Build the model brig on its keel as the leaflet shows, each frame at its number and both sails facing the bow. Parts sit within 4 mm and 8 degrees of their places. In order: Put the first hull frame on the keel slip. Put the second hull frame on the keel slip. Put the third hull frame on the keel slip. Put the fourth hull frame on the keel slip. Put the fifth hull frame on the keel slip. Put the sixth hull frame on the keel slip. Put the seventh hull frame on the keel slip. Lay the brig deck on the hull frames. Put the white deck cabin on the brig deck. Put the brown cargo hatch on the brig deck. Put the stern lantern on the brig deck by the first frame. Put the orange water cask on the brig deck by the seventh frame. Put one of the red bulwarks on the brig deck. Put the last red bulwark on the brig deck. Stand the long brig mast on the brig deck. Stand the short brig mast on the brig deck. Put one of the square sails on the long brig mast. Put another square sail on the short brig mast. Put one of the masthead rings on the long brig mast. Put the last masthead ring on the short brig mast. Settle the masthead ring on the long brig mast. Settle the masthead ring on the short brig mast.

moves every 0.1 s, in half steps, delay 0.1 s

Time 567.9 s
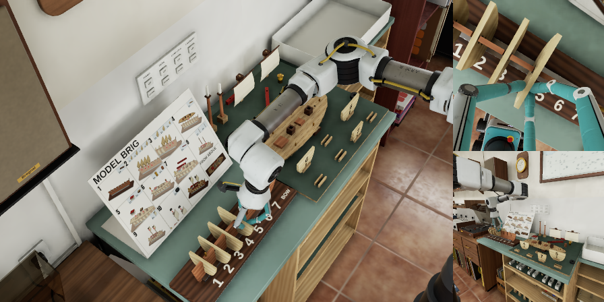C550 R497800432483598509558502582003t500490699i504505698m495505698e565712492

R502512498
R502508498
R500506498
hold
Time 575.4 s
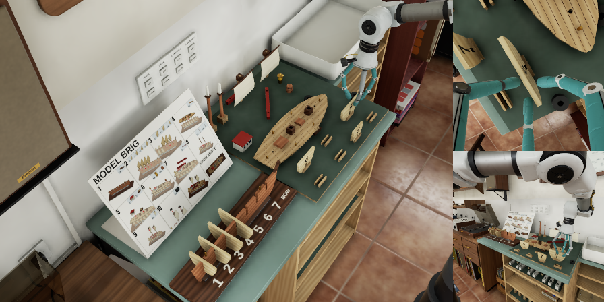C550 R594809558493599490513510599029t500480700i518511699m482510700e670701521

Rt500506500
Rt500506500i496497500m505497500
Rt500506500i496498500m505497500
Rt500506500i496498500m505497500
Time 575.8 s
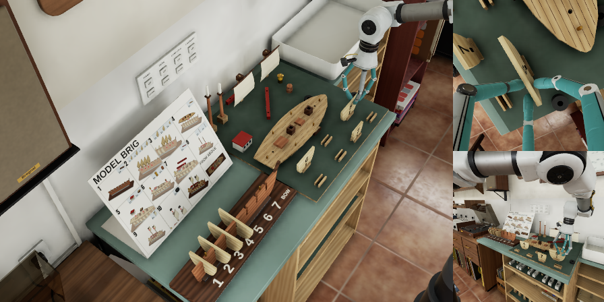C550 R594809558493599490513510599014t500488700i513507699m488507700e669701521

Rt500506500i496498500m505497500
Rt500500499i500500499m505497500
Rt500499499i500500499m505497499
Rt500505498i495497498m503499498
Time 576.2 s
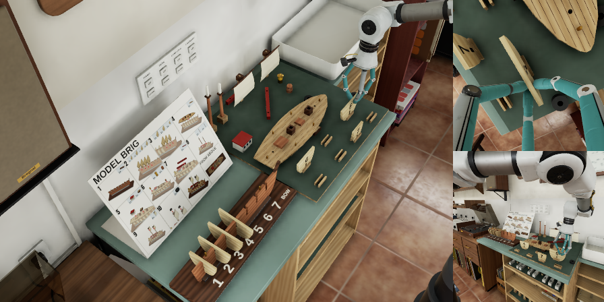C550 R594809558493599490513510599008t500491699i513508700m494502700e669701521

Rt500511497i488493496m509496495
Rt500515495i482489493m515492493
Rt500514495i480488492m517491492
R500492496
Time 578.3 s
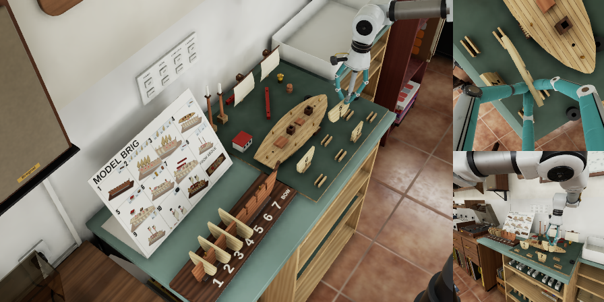C550 R581798543490599492528511596003t500495699i511507700m496502699e670700521

R413458383500542502500
R413458383500544502500
R413458383500546502500
R415456383502548502500
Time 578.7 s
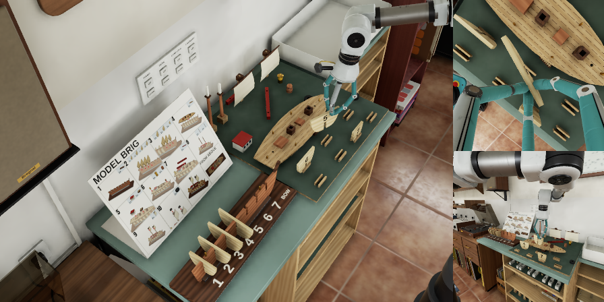C550 R565790522487599495552511585003t500495699i511507700m496502699e662702523

R415454385502548502500
R417452387502548502500e408508515
R416450391502548502500e398504512
R416450391502548502500e391496509
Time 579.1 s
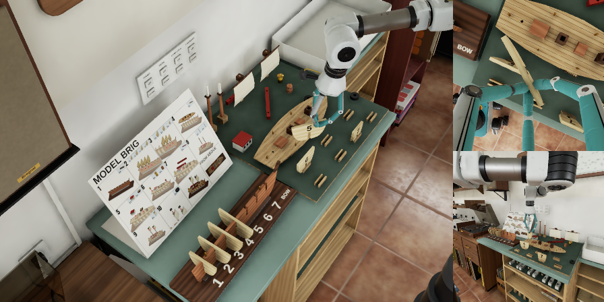C550 R553784507486599499570510571003t500495699i511507700m496502699e651704525

R416452389502550502500e377500502
R417458387502550502500
R417464383502550500500
R415476379502548500500
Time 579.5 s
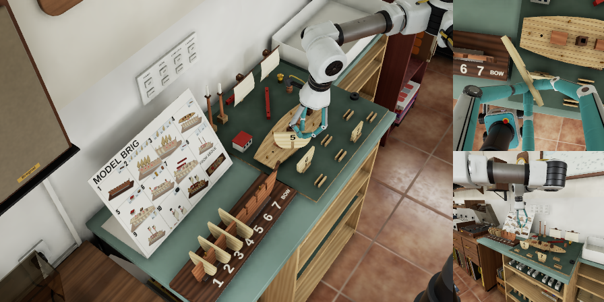C550 R539777489486599505587510549003t500495699i511507700m496502699e631704526

R414484377502548502500
R412496375502546502500e348502453
R414506375504544502500
R414514377504542500500
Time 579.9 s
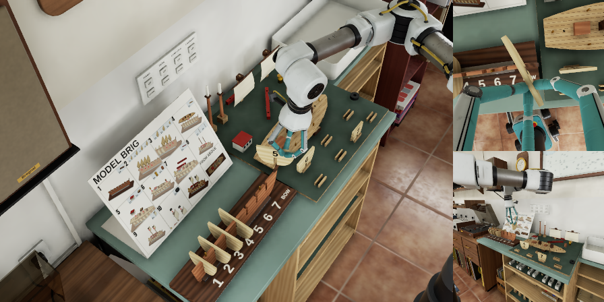C550 R523775468488599510597510522003t500495699i511507700m496502699e599704518

R413522379502540502500
R417528383502536502500
R422530392502532502500
R435528409502524500500
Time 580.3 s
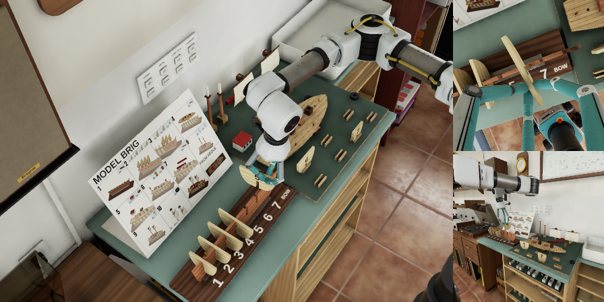C550 R509780449490598514599510501003t500495699i511507700m496502699e576707504

R451522431500518500500
R470514457
hold
hold
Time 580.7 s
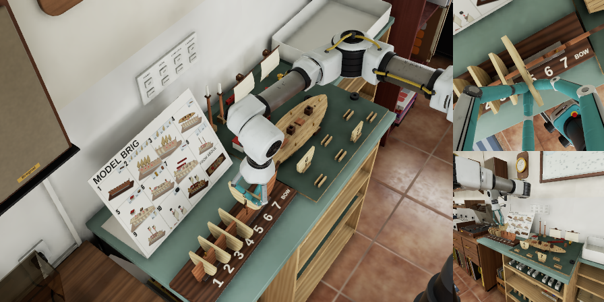C550 R503783440492599515599509493003t500495699i511507700m496502699e568709496

R502496498500500502500
R502496498
hold
R500500498
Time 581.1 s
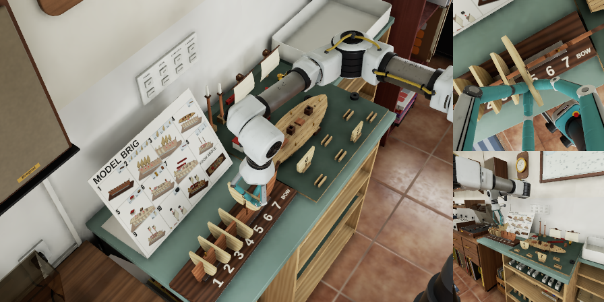C550 R503783440491598515599510493003t500495699i511507700m496502699e568709496

R502506498502500500500
R502510500
R502510498
R502510498
R502510496
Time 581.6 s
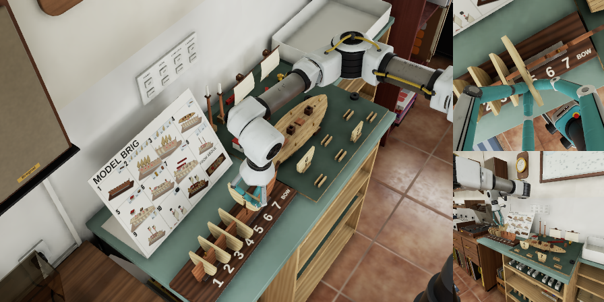C550 R503784441491598515599510493003t500495699i511507700m496502699e568710496

R502512496
R500514498
R500518498
R500524498
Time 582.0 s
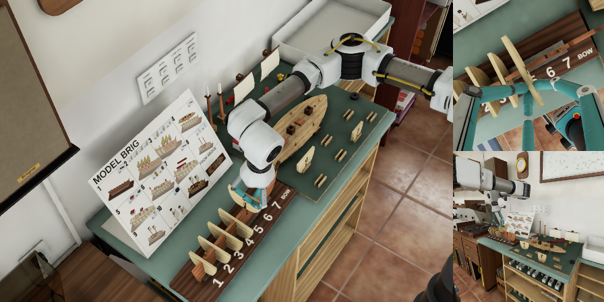C550 R503787441491598515599510493003t500495699i511507700m496502699e568711496

R502534496
R502548496
R502552498
R502550498
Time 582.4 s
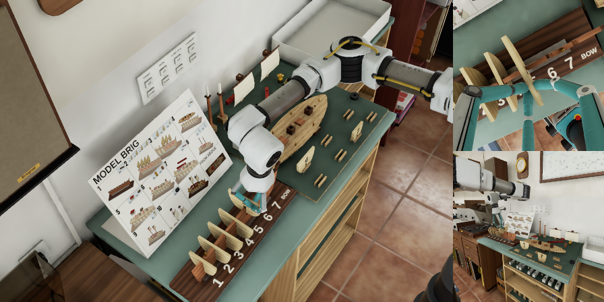C550 R503793441491598516599510493003t500495699i511507700m496502699e568715495

R500538498
R500528498
R500520496
R500516498
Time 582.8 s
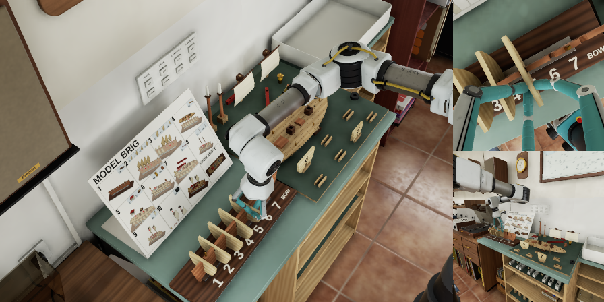C550 R503800441491598515599510493003t500495699i511507700m496502699e568718495

R502512498
R502506498
hold
hold
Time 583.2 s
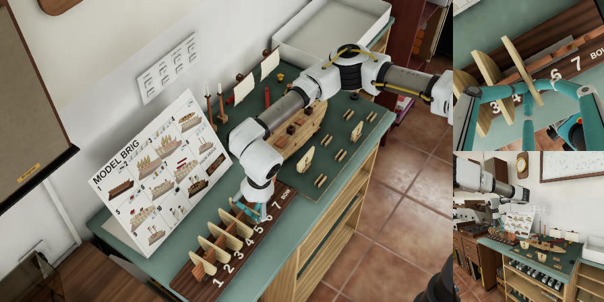C550 R503802441491598515599510493003t500495699i511507700m496502699e569719494

hold
hold
R502500498
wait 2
Rt500507498i491494497m508496497
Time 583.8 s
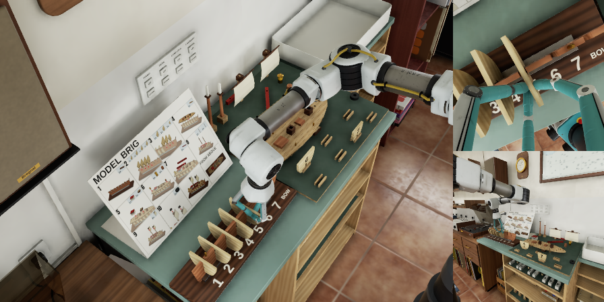C550 R503802441491598515599510493003t500495699i511507700m496502699e569719495

Rt500499500i500500501m500500501
Ri501500500m499500500
Rt500498500i501501500m499501500
Rt500498500i501501499m498501499
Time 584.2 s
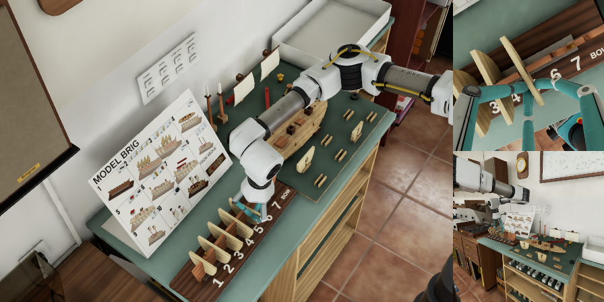C550 R503802441491598516599510493007t500493699i513508700m494503699e569719495

Rt500498499i502501499
Rt500494500i503501499m495503500
Ri502500500
Rt500496501i499499500m496503501
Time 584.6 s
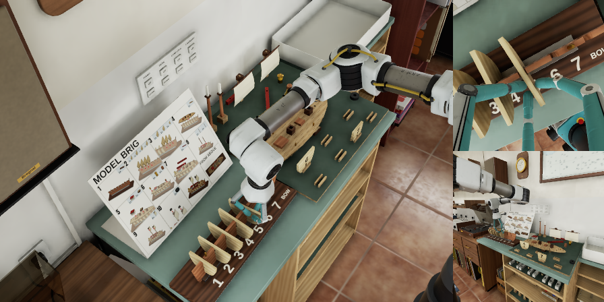C550 R503802441491598516599510493015t500488699i516509699m490505699e569719495

Ri497498500
Ri497498500
hold
hold
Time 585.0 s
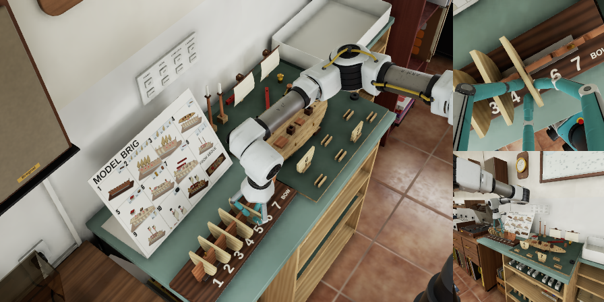C550 R503802441491598515599510493016t500486699i513508699m488507700e569719495

hold
R502482498
R502466498t500497500i502501500m497502500
R508456505500496500500t500493500i505503500m494503500
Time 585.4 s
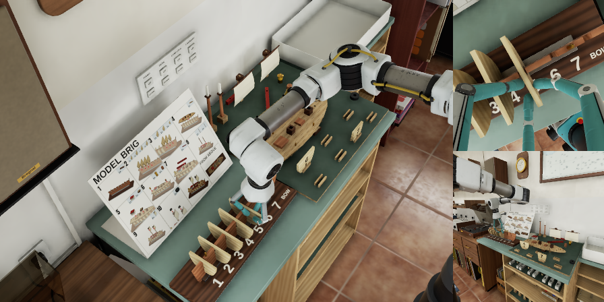C550 R503801441491598515599510493016t500486699i513507700m488507700e569719495

R515456512500490500500m495503500
R533454529500478500500
R551448549498464500500
R573448574498450500500
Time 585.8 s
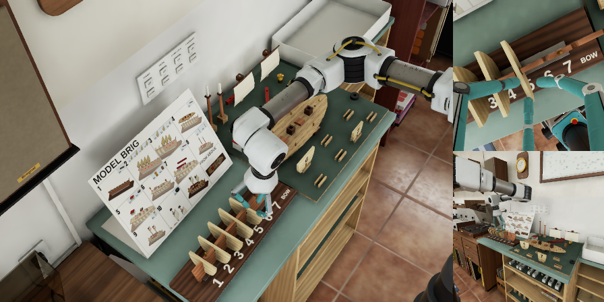C550 R506794444490598515599510500029t500479699i518510700m482510700e571715498

R587454591496436500500
R595470600496428500500e649474597
R592486606496422498500e656478586
R584506605496422498500e654488569
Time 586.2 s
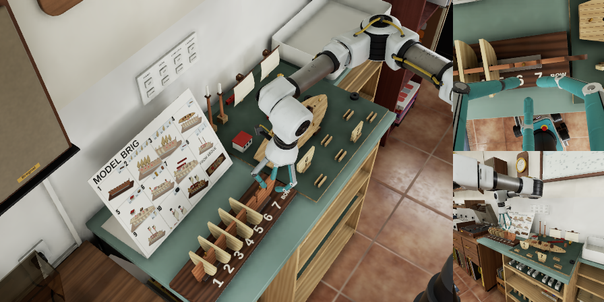C550 R519788458485599508593511534029t500479699i518510700m482510700e589710513

R574524604496420498500e646498553
R572536604496420496500e641502542
R572540608498418496500e634502531
R575540612498418496500e626498523
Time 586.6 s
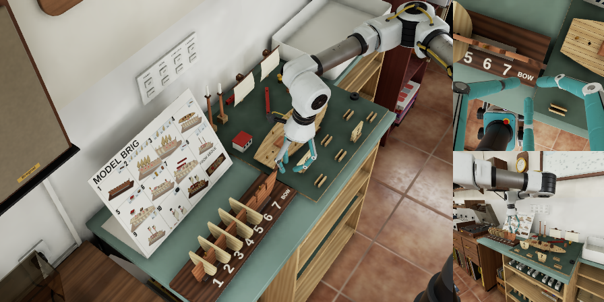C550 R533793477486599498565511575029t500479699i518510700m482510700e618709524

R577540612498420496500e617494516
R578542608498426496500
R573540600498436498500
R562534583500450498500
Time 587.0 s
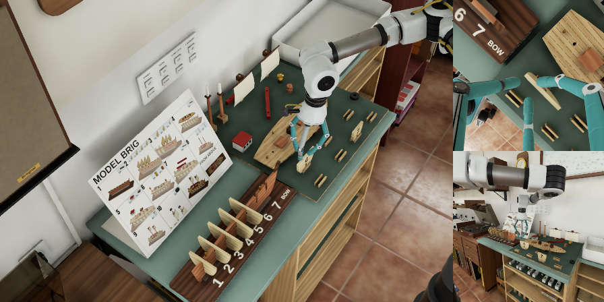C550 R544799493489599492533511594029t500479699i518510700m482510700e632708526

R548526563500464498500
R529514537
R515506516500490500500
hold
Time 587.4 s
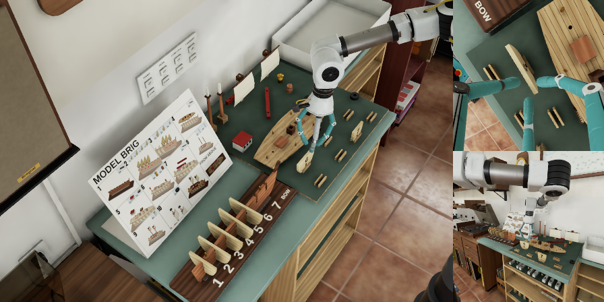C550 R551803504492599490514511598029t500479699i518510700m482510700e641708526

hold
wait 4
R500496496
hold
hold
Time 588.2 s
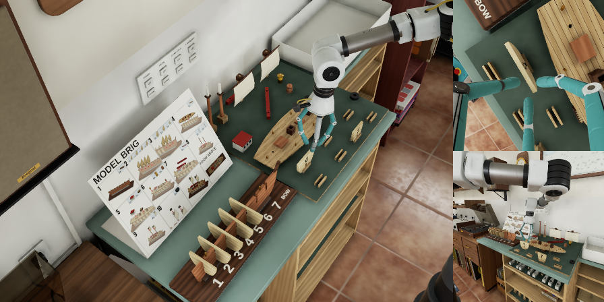C550 R551803504492599490514511598029t500479699i518510700m482510700e642708526

R499506494
R499516492502500498500
R499528492
R501532494
R500530496
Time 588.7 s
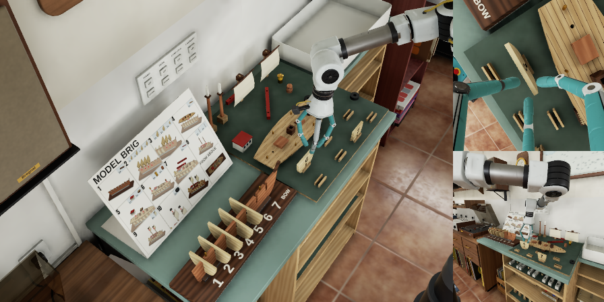C550 R551806503493599491514510599029t500479699i518510700m482510700e640709526

R502522498
R500512498
hold
hold
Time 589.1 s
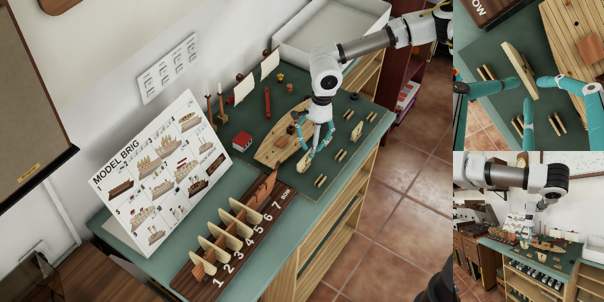C550 R551810503493599491514510599029t500479699i518510700m482510700e639710526

Rt500502500i497499500m503498500
R502498496t500505500i495497500m505497500
hold
Rt500505500i496497500m505497500
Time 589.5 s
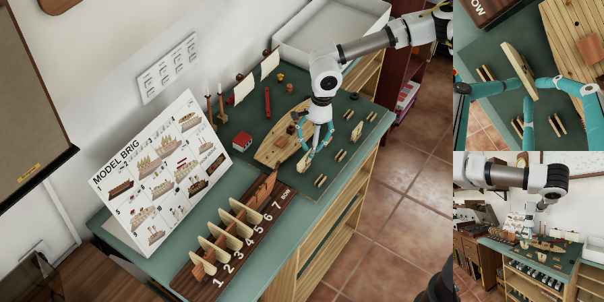C550 R551810503493599491514510599021t500483699i514508700m486508700e639710526

Rt500505500i496497500m505497500
Rt500505500i495498500m505497500
Rt500505500i499500500m505497500
Rt500505500m501500499
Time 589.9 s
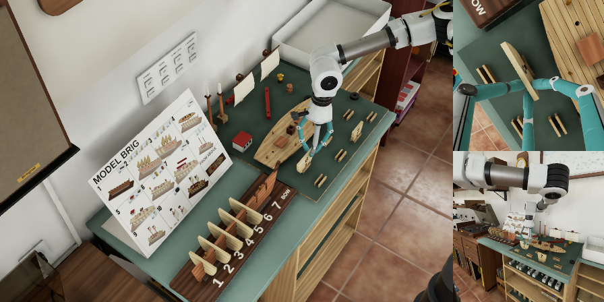C550 R551810503493599491514510599011t500488700i511506700m490505700e639710526

Rt500502499i494496498m505498498
Rt500506497i485491494m511495495
Rt500510495i479487491m517491493
Rt500511496i479488491m516494494
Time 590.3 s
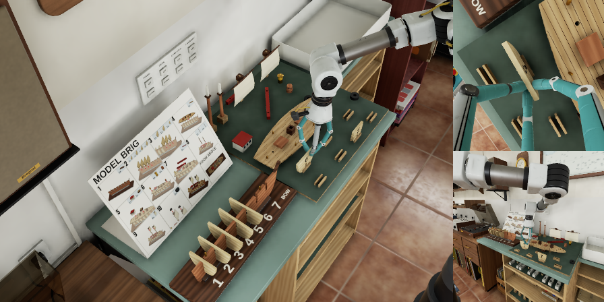C550 R551810503493599491514510599004t500492698i510506700m495501698e639710526

Rt500510496m514496495
R500492498i481489492m513497495
R500486498m514498495
R500478498
R502472496
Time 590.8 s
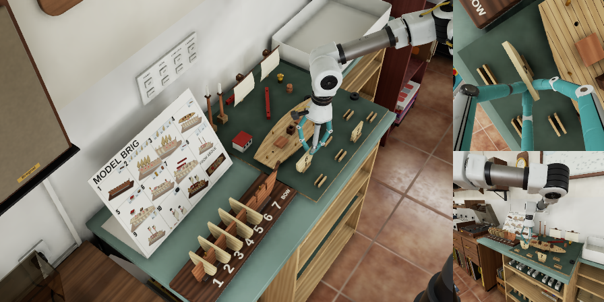C550 R551810503493599491514510599003t500493698i510506700m495501698e639710526

R502470496
R502470496
R500476498i481487491m515499495
hold
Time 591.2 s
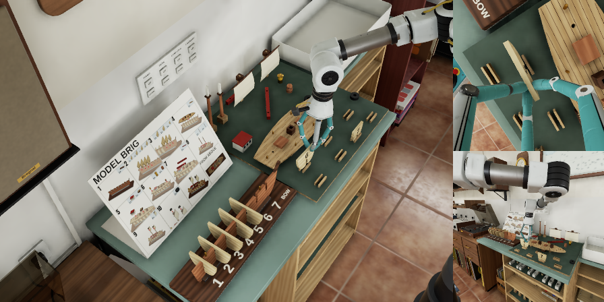C550 R551805503492599491514510599003t500493698i510506700m495501698e640709526

hold
Rt501508497m515500495
hold
hold
